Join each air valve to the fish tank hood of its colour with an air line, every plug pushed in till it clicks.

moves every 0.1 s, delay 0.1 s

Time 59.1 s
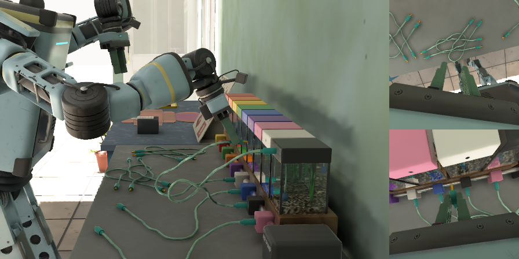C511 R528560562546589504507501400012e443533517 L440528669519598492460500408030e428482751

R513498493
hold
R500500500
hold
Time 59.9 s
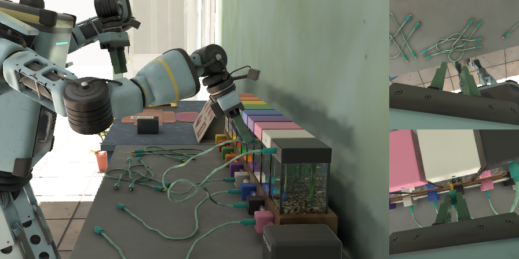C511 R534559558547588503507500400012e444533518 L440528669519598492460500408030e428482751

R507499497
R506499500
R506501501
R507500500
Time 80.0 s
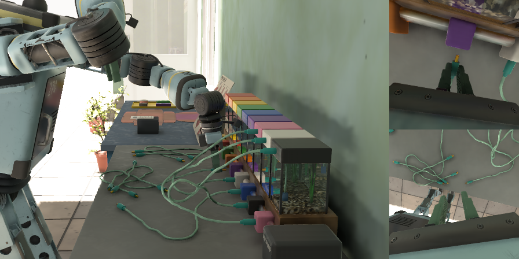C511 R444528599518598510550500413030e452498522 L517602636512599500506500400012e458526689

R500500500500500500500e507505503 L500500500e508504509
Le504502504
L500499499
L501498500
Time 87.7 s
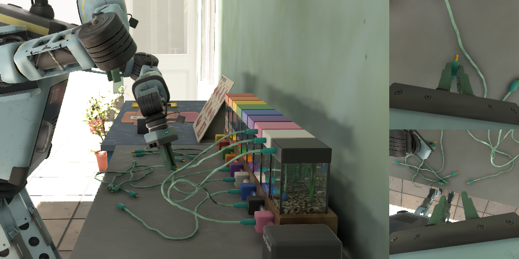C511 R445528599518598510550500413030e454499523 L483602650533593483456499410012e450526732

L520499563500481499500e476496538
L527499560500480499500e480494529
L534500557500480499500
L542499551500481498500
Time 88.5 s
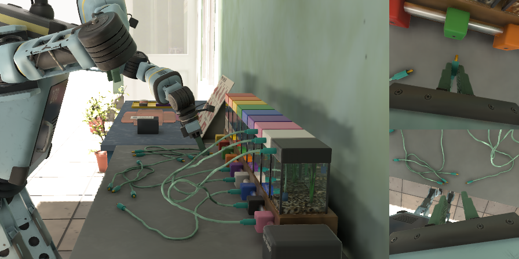C511 R445528599518598510550500413030e454499523 L513602691540592502505499400012e442525745

R500500500 L506501501
hold
hold
L500500500
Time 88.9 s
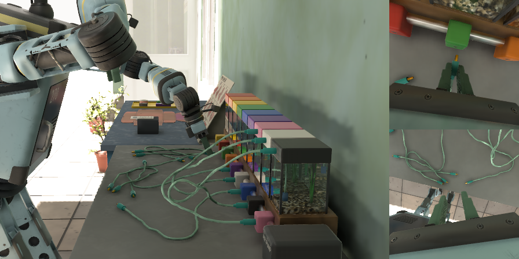C511 R445528599518598510550500413030e454499523 L515602691540592502506500400012e443525744

L503500503
L506500506
L506500506
L506500503
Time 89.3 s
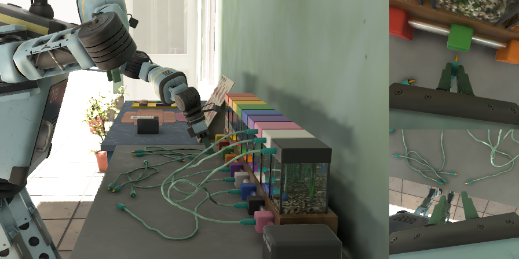C511 R445528599518598510550500413030e454499523 L517602693540592502506500400012e443525744

L506500500
L506500500
L507500500
L507500500
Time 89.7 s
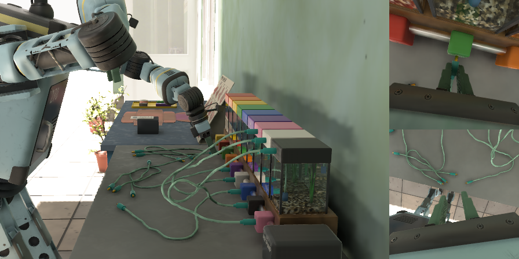C511 R444528599518598510550500413030e454499523 L519602693540592502506500400012e444525742

L507500501500500499500
hold
hold
L508499501
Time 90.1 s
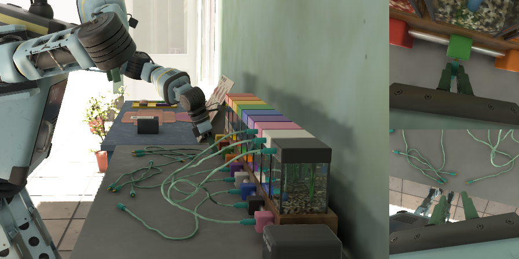C511 R444528599518598510550500413030e454499523 L520602693540592502506500400012e444525742

L514499501501500498500
L516499501501500495500
L516499501500500493500
L517498501
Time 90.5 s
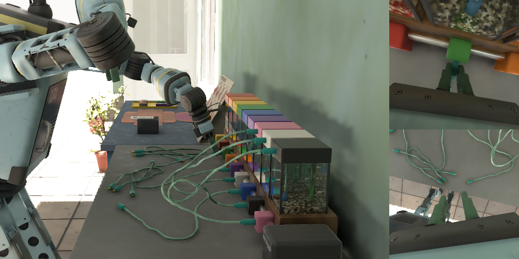C511 R443528599518598510550500414030e454499523 L522602693542591502506500400012e445526741

L516498501500500497500
L512498501500500498500
L508498501500499498500
hold
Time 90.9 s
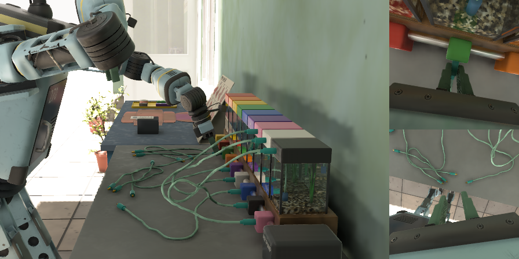C511 R444528599518598510550500413030e454499523 L522602693541591503506500400012e445526741

L508499500
hold
hold
L504499500500500500500e502496499
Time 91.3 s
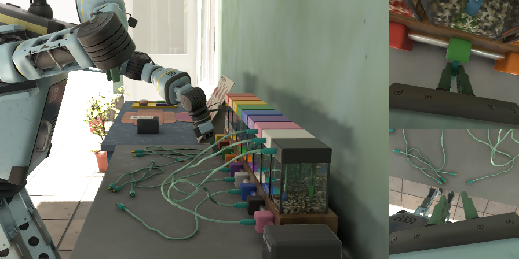C511 R444528599518598510550500413030e454499523 L522602693541591503506500400012e445526741

L501500500499500501518
L500500500499500501500
hold
hold
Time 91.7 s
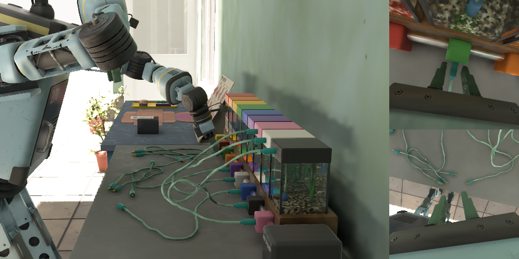C511 R445528599518598510550500413030e454499523 L522602693539592502506499400030e445525741

L498498499
L492488498500501500500
L485477495500504500500
L473477483500515500500
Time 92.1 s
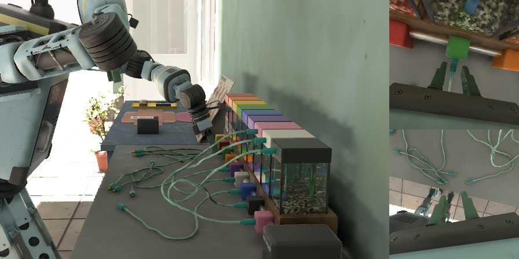C511 R445528599518598510550500413030e454499523 L518597692540592501503500400030e443522744

L462485470501526501500e490488513
L458494461501532501500e494492508
L456500456500535501500e497497504
L454504454500536502500e501500499
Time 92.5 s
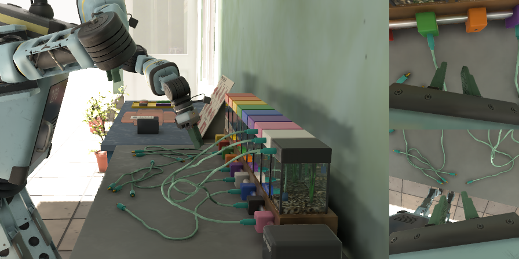C511 R445528599518598510550500413030e454499523 L500593677535592484458500409030e440519748

L455502454500535501500e505499494
L454503453501535501500
L453504453501535501500
L454504453501535501500
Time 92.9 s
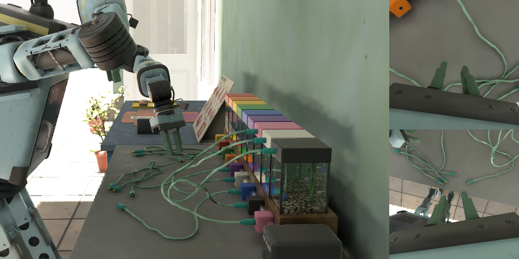C511 R445528599518598510550500413030e454499523 L479595656521593470417501444030e444520743

L454504453501536501500e519500473
L454503453501536501500e521499467
L454503454501535501500e521501462
L454505455501534501500e520503458
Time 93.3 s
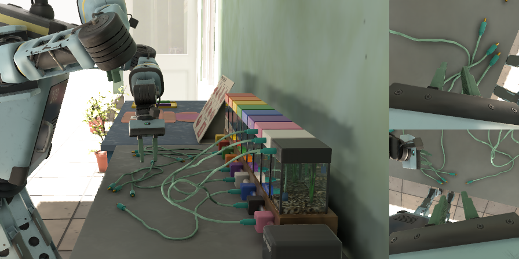C511 R445528599518598510550500413030e454499523 L458596636502594465400500495030e452520729

L457506457501533500500e518505455
L466508466500527500500e513507461
L477509477500519500500
L489506489500510500500
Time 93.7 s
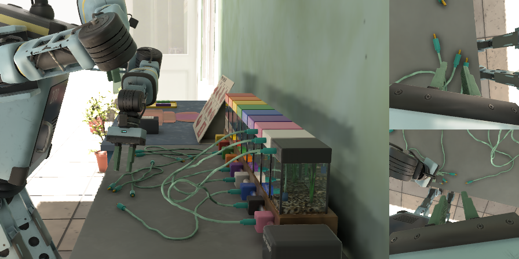C511 R445528599518598510550500413030e454499523 L443600621488594468406500535030e458523712

hold
L500500500
hold
L500502500500500500493
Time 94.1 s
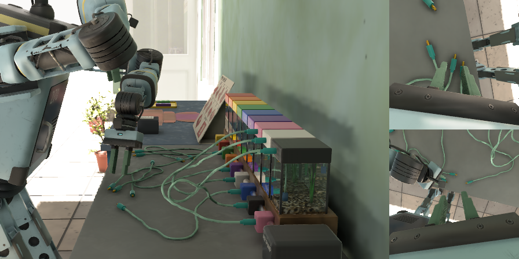C511 R445528599518598510550500413030e454499523 L442600620487594468407500538030e459523711

L501509499500499500500
L502517498
L501520499
L500520500
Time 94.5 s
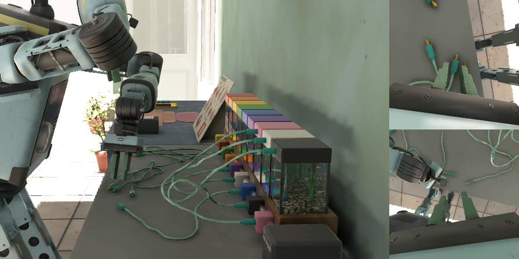C511 R445528599518598510550500413030e454499523 L442606620487594468407500537023e458527710

L501518500
L500514500
L500508500
hold
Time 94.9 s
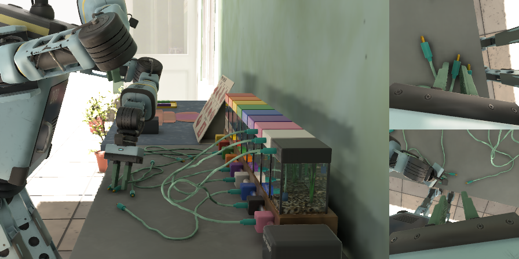C511 R445528599518598510550500413030e454499523 L442612620487594468407500537023e458531709

hold
hold
L500500500500500500477
hold
hold
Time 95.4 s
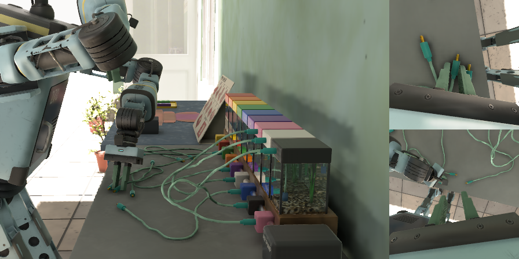C511 R445528599518598510550500413030e454499523 L442612620487594468407500537012e458531709

hold
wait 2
L505489503500495500500
L511479507500490500500e500484511
L523479515500481500500
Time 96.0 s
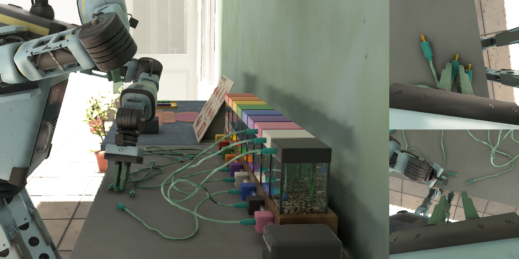C511 R445528599518598510550500413030e454499523 L444609620489594467405500532012e458528712

L534485522499471501500
L540491526499467500500
L540494527499466500500
L540496526499466500500
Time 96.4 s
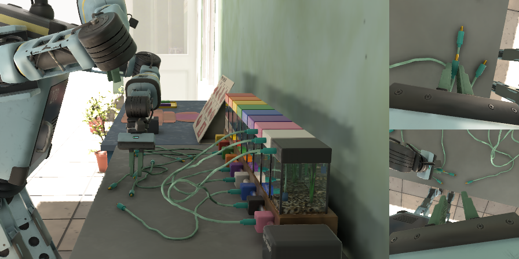C511 R445528599518598510550500413030e454499523 L459603630503594465401500490012e454526725

L541498527500466499500e492499517
L541498527500466499500e493499513
L541498527499466500500e494502511
L540500527499466500500e496504507
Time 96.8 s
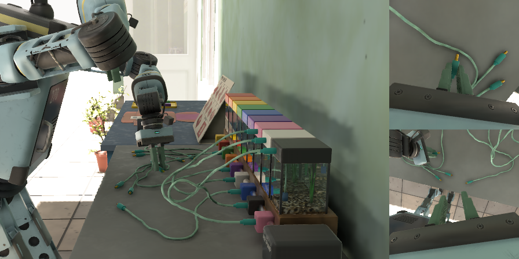C511 R445528599518598510550500413030e454499523 L477602642521593470419500441012e450527731

L541499527500466499500
L541498527500466499500
L541499526500466499500
L543500526500466499500
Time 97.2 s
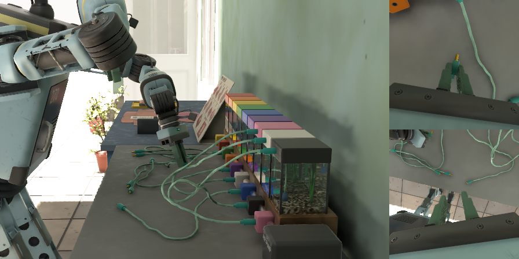C511 R445528599518598510550500413030e454499523 L496602653534593484459499409012e450529731

L543500524500468499500e506501487
L537500518500475499500e507500485
L529501511500483499500e506501486
L516502506500492499500
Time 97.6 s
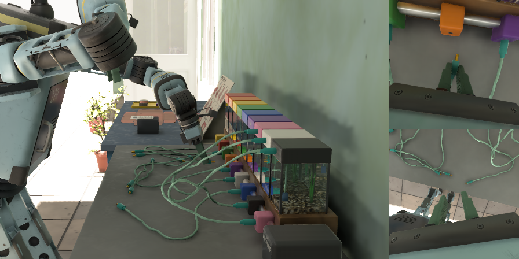C511 R445528599518598510550500413030e454499523 L513602662538593500501499400012e453530725

L506500501500498499500
L500499500
hold
hold
